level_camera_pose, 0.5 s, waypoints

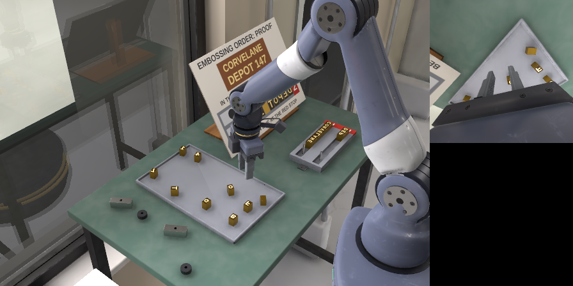R 70 810 967, 0 100 1, 34 1 -94, 32. Base. Camera 874, -1 60 80, 100 2 0
R517702492500600501534501406032 B500500500

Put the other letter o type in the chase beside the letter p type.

R506704484500600501526501403032
